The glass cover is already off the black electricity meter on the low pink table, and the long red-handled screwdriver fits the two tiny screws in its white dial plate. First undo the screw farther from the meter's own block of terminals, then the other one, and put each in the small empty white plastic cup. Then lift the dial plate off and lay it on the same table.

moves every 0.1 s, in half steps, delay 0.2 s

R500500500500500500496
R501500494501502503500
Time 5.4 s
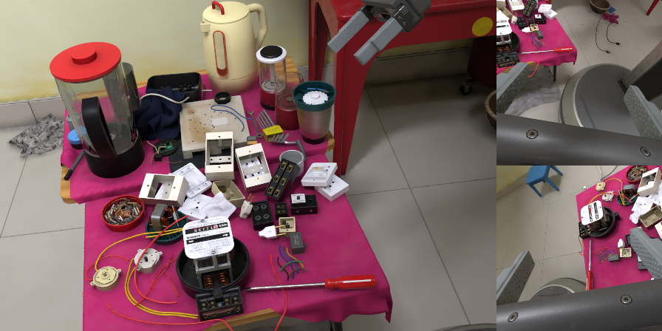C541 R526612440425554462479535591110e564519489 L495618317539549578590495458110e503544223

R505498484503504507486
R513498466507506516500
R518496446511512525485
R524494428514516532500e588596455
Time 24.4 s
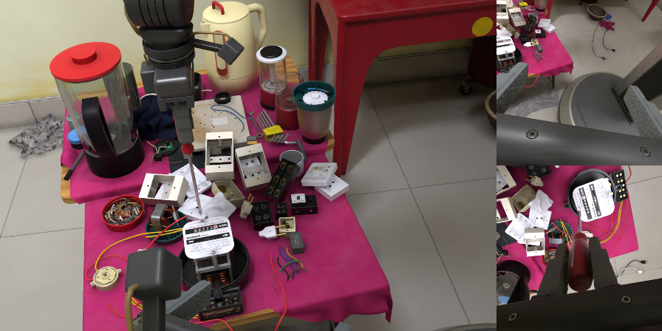C541 R465628418500600500497500400023e525557430 L495596316539549578590495458110e503522223

R498498496500614500500e500504488
R497498498500614500500
R495500497499614502500e514526445
R495500497501612503500e528538410
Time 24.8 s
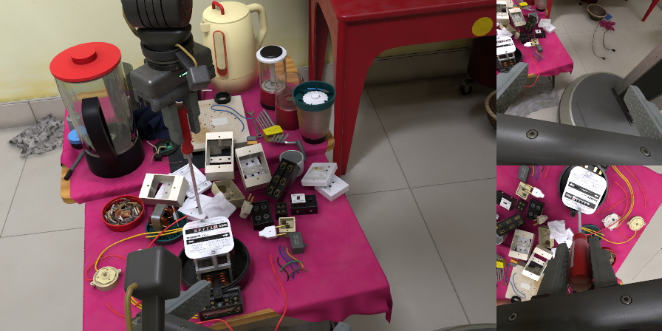C541 R465628417500600500423500437023e525557429 L495596316539549578590495458110e503522223

R498500499500616500500e542542395
R502500501501614498500e551534411
R501498503503614499500e550524439
R500498504503614499500e543518463
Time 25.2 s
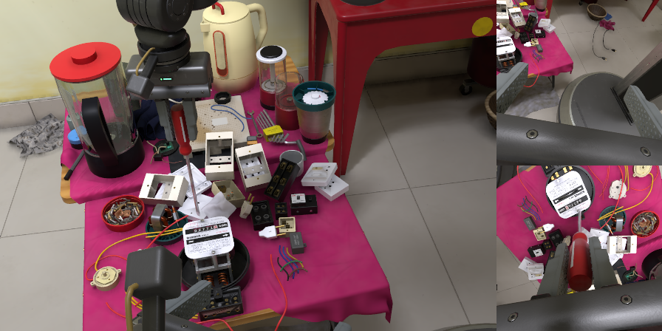C541 R463629417500600499401500516023e530564412 L495596317539549578590495458110e503522223

R498498503502614501500
R498498503502612501500
R498498503502600501500
R499498502502584501500e498500492
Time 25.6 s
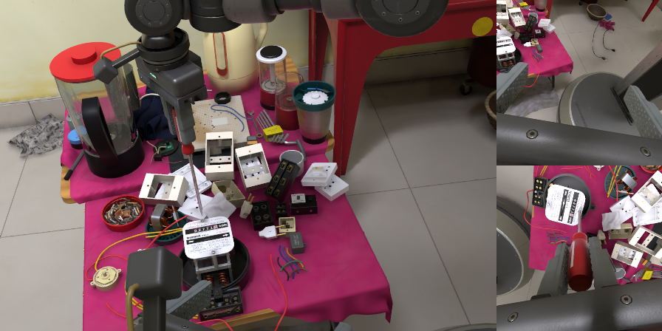C541 R463629417501600499448501585023e538567402 L495596317539549578590495458110e503522223

R499498502502562501500
R502498501502546501500
R500500500503520499500
hold
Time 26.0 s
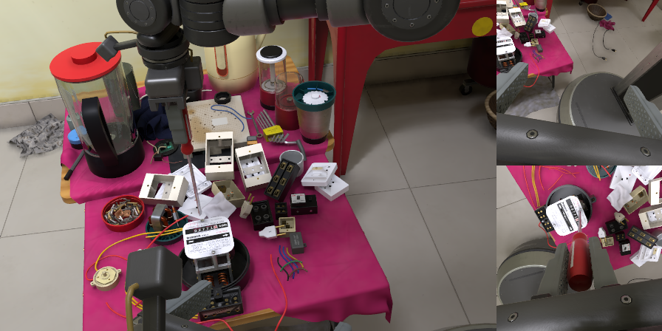C541 R463628418500600499507501600023e538568400 L495596317539549578590495458110e503522223

R500498500500500500500
R500498500
R500500500500494500500
R498506499500466500500e493498496
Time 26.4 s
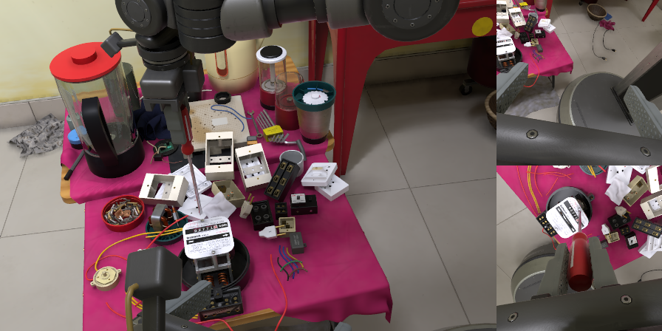C541 R463628418500600500517500599023e538568401 L495596317539549578590495458110e503522223

R498512499500442500500
R499514497500456500500
R502512501
R503508499500498500500
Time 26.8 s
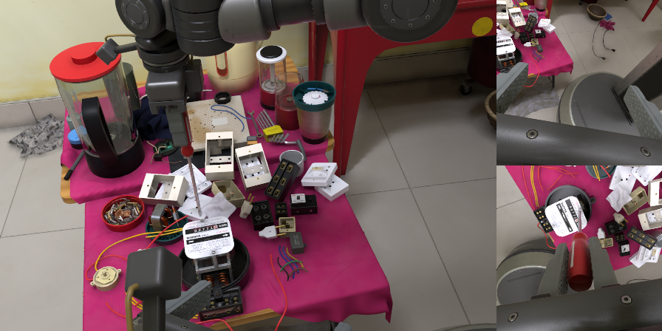C541 R463630418500600500494500600023e537567400 L495596316539549578590495458110e503522223

R501506498
R500504500
hold
hold
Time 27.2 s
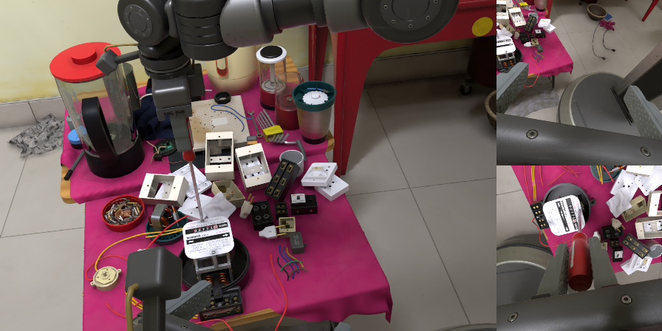C541 R463632418500600500487500599023e537567400 L495596316539549578590495458110e503522223

hold
hold
hold
hold
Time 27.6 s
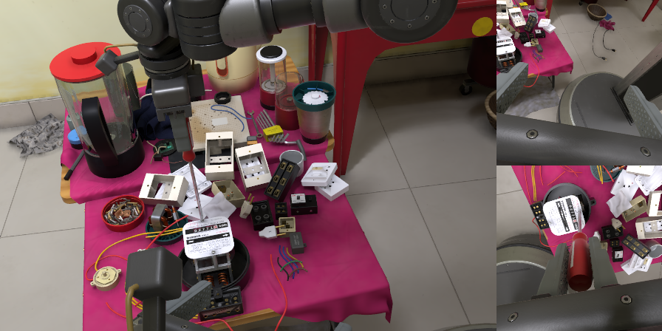C541 R463632418500600500487500599023e537567400 L495596316539549578590495458110e503522223

R500498500
R499494502
hold
R500498500
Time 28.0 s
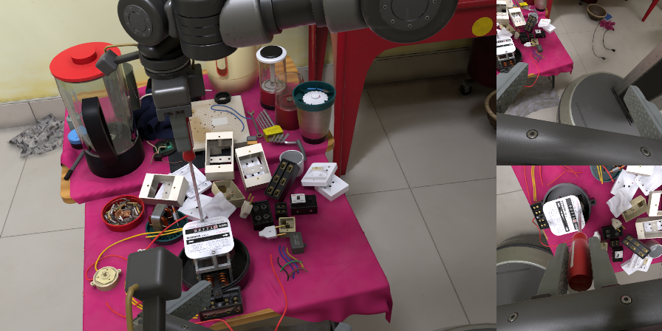C541 R463632418500600500487500599023e537567400 L495596316539549578590495458110e503522223

R500504500
R500506500
R500504500
hold
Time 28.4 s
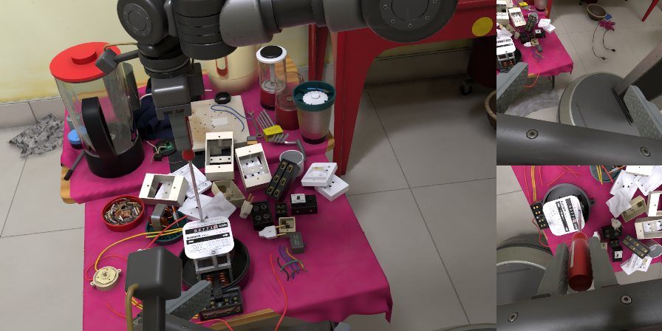C541 R463632418500600500487500599023e537567400 L495596316539549578590495458110e503522223

hold
hold
R500498500
R500494500
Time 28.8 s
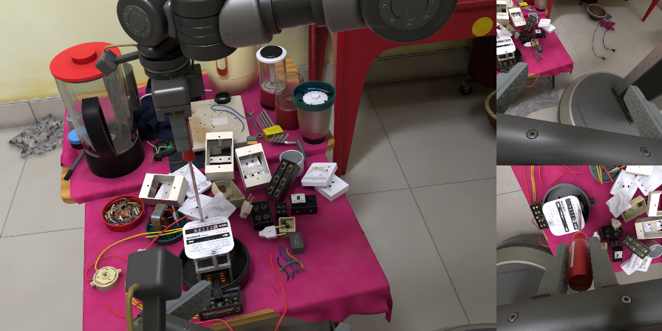C541 R463632418500600500487500599023e537567400 L495596316539549578590495458110e503522223

hold
R500500500
R500504500
R500506500
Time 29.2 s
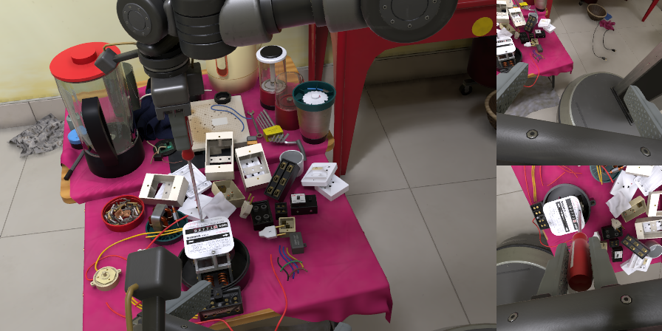C541 R463631418500600500487500599023e537567400 L495596317539549578590495458110e503522223

hold
hold
hold
R500492500
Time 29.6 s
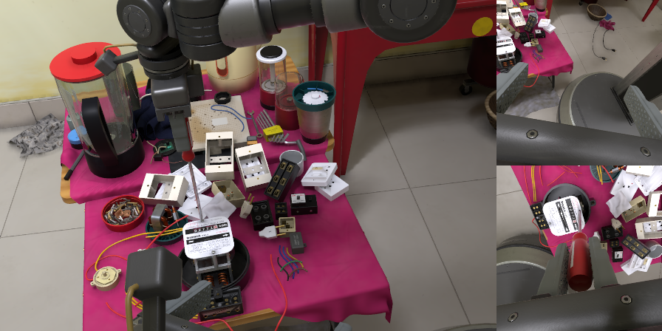C541 R463632418500600500487500599023e537567400 L495596316539549578590495458110e503522223

R501484498
R500482500
R500488500
R500492500
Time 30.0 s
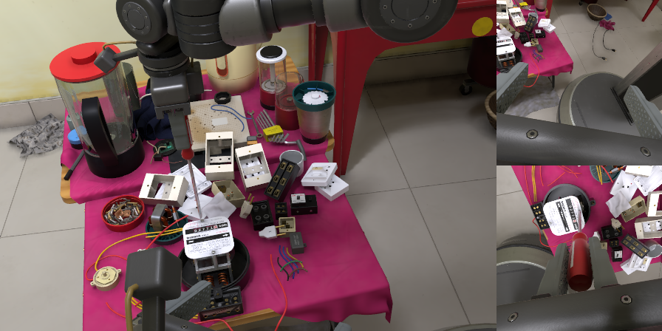C541 R463630418500600500487500599023e537567400 L495596316539549578590495458110e503522223

R500496500
hold
R500498500
hold
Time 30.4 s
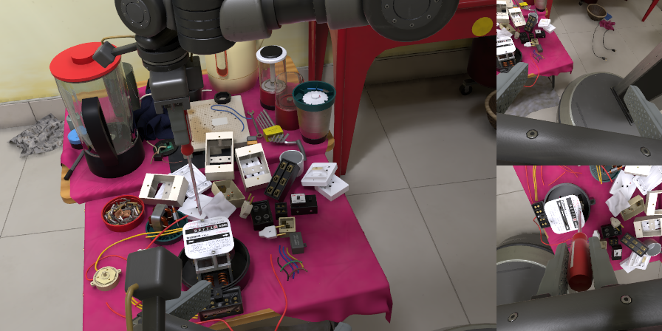C541 R463629418500600500487500599023e538567401 L495596316539549578590495458110e503522223

hold
R502506501500504500500
R502512501500508500500
R500514500500508500500
R498510499
R500508500
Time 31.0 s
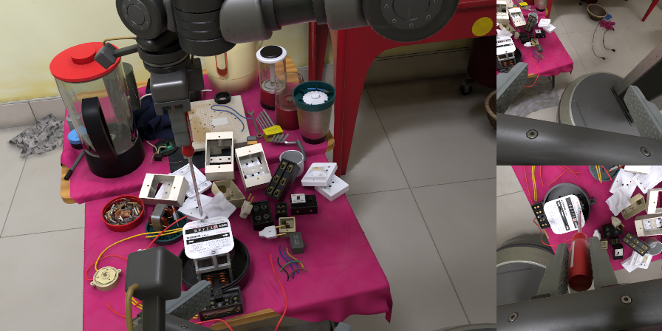C541 R463630418500600500490500599023e537567400 L495596316539549578590495458110e503522223

R502508501
hold
hold
hold
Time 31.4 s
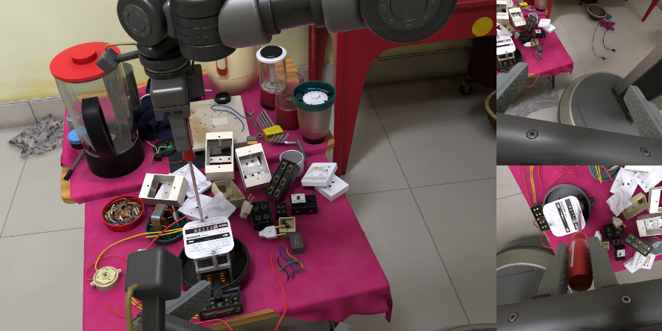C541 R463632418500600500491500600023e537567399 L495596316539549578590495458110e503522223

R501500498500452500500
R500500496500406500500
R502500497500388500500
R502500497500386500500
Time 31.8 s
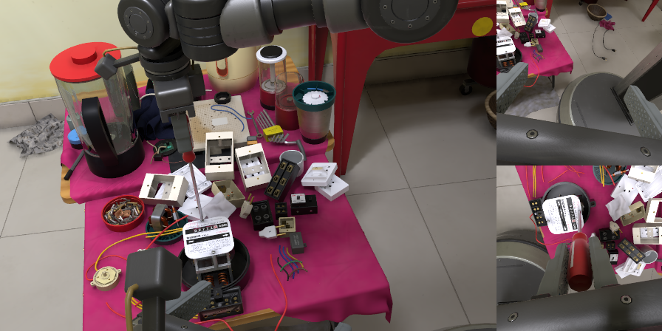C541 R463632418500600500468500595023e537567400 L495596316539549578590495458110e503522223

R503500499498388499500
R504500500498388499500
R504500500500388500500
R504500500500388500500
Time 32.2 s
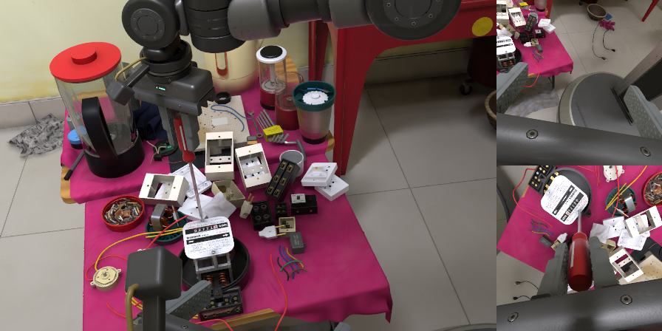C541 R464632417500600500408500539023e539568402 L495596316539549578590495458110e503522223

R504500500500386500500
R504500500500388500500e489496522
R503500502500388500500
R502500504498388499500
